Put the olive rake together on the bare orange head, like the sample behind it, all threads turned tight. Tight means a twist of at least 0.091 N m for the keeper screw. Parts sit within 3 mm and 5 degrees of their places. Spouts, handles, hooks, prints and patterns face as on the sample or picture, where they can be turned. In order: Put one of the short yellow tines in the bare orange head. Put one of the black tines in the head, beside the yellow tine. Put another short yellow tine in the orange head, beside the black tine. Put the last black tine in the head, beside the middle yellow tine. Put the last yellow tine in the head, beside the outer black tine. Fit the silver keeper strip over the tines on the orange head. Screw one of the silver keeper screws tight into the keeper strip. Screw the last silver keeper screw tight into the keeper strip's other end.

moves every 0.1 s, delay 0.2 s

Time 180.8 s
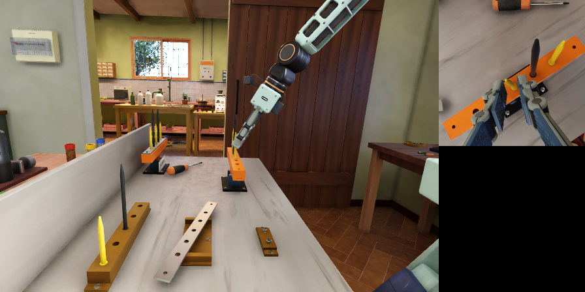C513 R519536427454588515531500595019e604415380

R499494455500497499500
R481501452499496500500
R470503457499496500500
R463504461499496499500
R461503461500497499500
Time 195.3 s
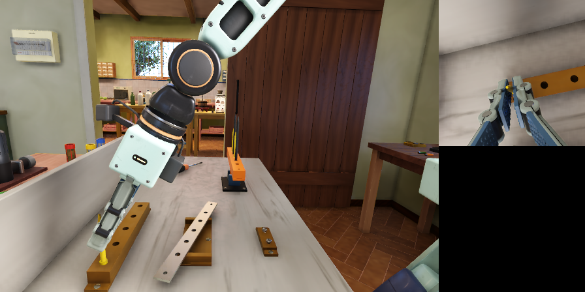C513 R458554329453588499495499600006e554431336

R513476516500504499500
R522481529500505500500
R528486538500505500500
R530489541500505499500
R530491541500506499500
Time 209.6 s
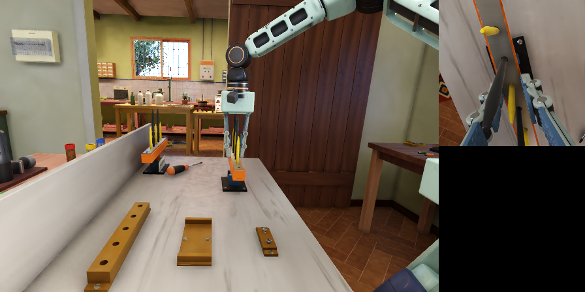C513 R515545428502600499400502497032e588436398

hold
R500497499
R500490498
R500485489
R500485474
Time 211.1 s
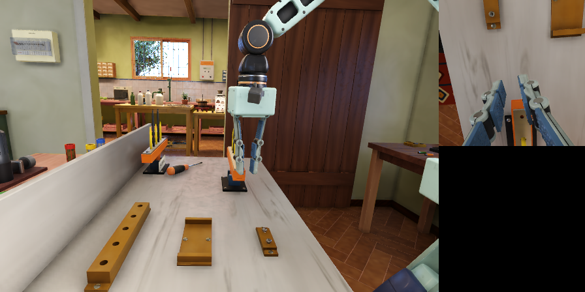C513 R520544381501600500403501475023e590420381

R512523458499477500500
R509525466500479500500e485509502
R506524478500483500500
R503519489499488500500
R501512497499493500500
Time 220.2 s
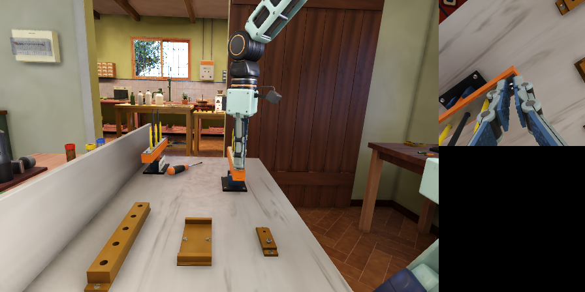C513 R516543398501600500467500406009e568421351

R500501500500499500510
R500501500500498500508
R500501500500494500500
R500500501500476500500
R500499500500457500500
R500499500500449500500
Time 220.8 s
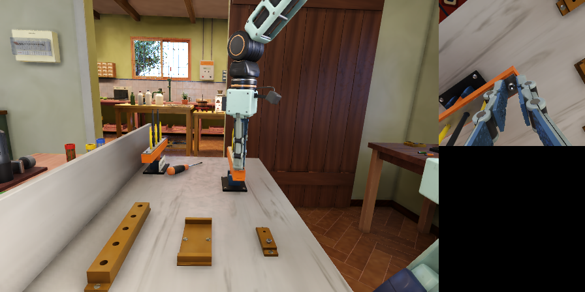C513 R516544398501600500470500405017e568421351

R500500500500447500500
R500500500500447501500
R500500500500447501500
R500500500500447500500
R500500500500447500500e509499515
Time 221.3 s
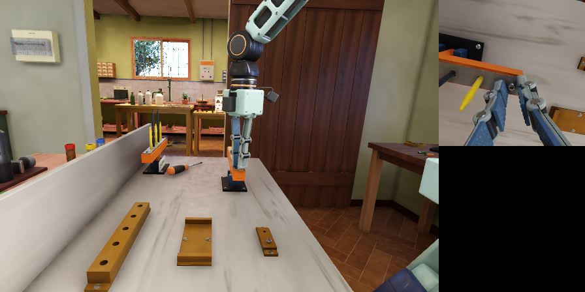C513 R516544398501600500557499418017e572420357

R499500500500447500500
R500499500500448500500
R500500499500447500500
R500500500500447500500
R500500501500447500500
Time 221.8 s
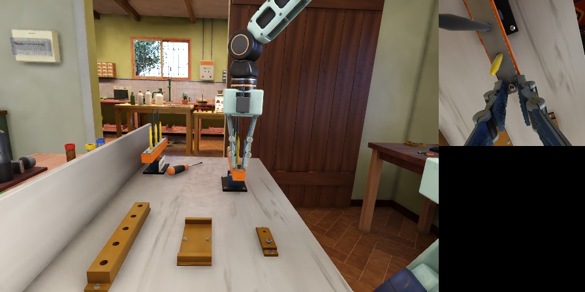C513 R516544398501600500600499503017e576419364

R500500500500448500500
R500500500500448500500
R500500500500447500500e509503516
R500500500500447500500
R500500500500447500500
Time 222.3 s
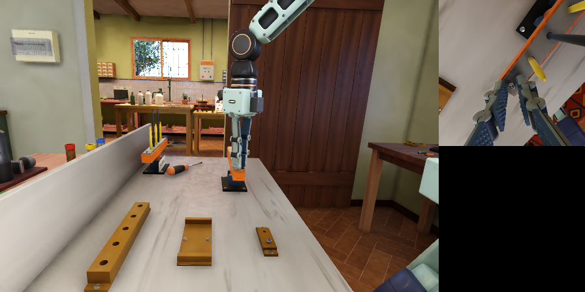C513 R516544398501600500552499585017e579420370

R500501499500447500500
R500501500500447500500
R501500500500447500500
R500500500500448500500
R500500500500447500500
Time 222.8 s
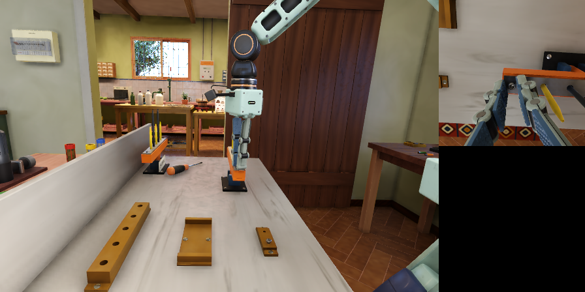C513 R516544398501600500457501590017e584421378

R500500500500447500500e509508517
R500500500500447500500
R500500501500448500500
R500500500500448500500
R500500500500447500500
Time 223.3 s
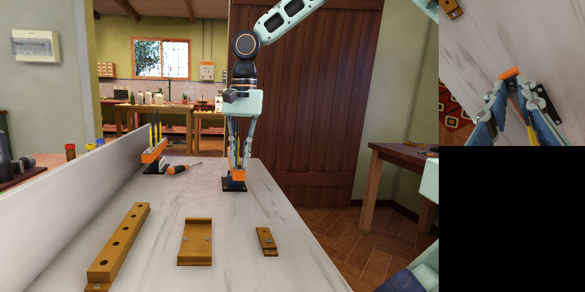C513 R516544398501600500401501513017e588425386

R500501500500447500500
R500500500500451500484
R500500500500470500500
R500500499500495500500
R500500500500523500500e497497496
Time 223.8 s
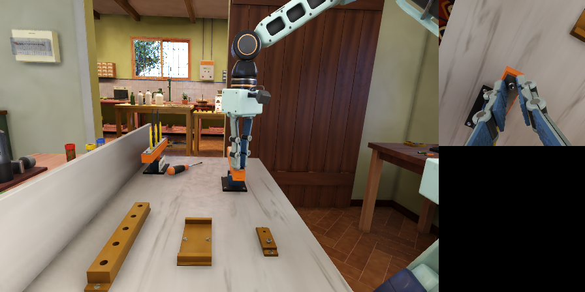C513 R516544398501600500433500426017e592429394

R500501500500545500500
R500501500500554500500
R500501500500555500500
R500501500500556499500
R500501500500556499500
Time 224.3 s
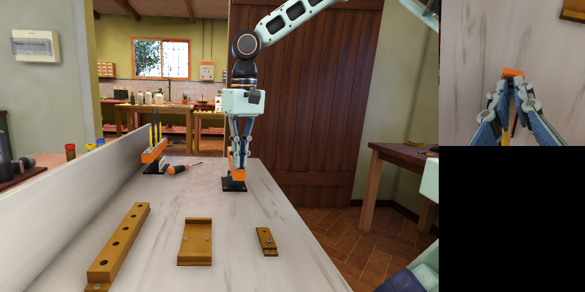C513 R516544398501600500407501463009e590427390

R500501500500555500500
R500501500500556500500
R500501500499555500500
R500501500500555500500e494496489
R500501500500556500500
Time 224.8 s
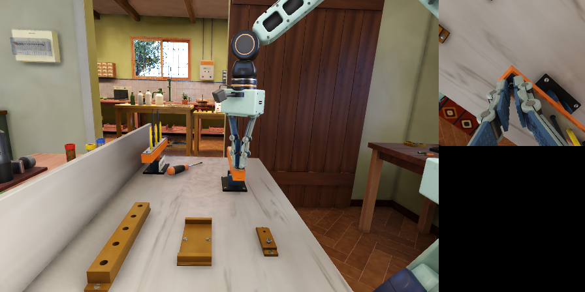C513 R516544398501600500422501562009e585422381

R500501500499556500500
R500501500500555500500
R500501500500555499500
R500501500499555500500
R500501500500556500500
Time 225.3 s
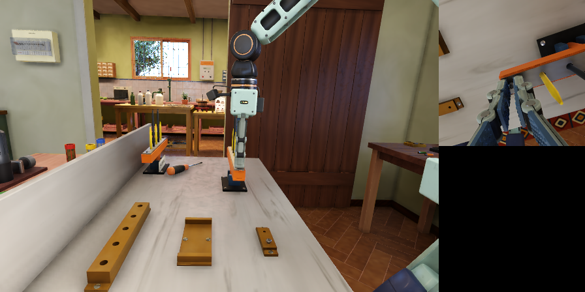C513 R516544398501600500514500599009e581420373

R500501500500556500500
R500501500500555500500
R500501500500555500500
R500501500499555500500
R500501500499556500500
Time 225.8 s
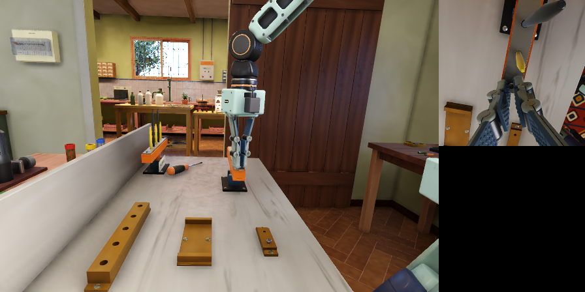C513 R516544398501600500593499537009e577419366

R500501500500556499500e494501491
R500501500500556499500
R500501500500555500500
R500501500500555500500
R500501500500556500500
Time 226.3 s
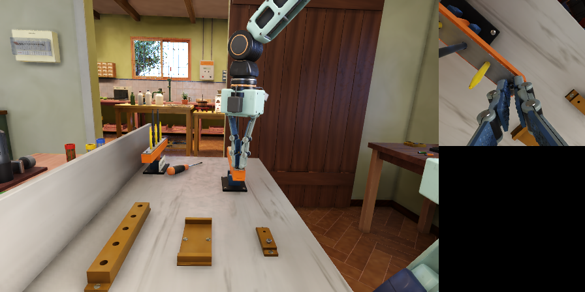C513 R516544398501600500579499438009e573419360

R500501500500556499500
R500501500499555499500
R501501500500555500500
R501501500500552499500e488505482
R500501500500532499500
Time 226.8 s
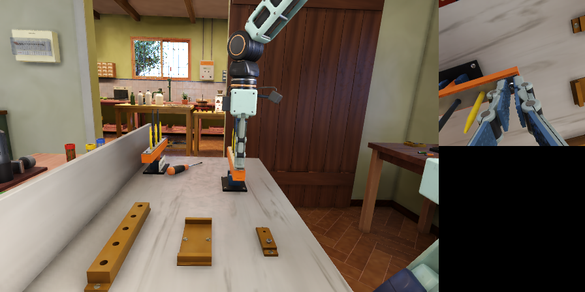C513 R516544398501600499487500401009e569421353

R500501500500512499500
hold
hold
R501501500500498500510e497501497
R501501500500493500508e496502495
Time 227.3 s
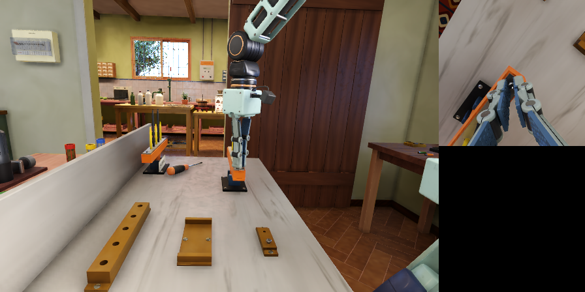C513 R516543398501600500440500420009e565422348

R500501500500475500500
R500500500500456500500
R500500500500446500500
R499500500500444500500
R499500500500444501500
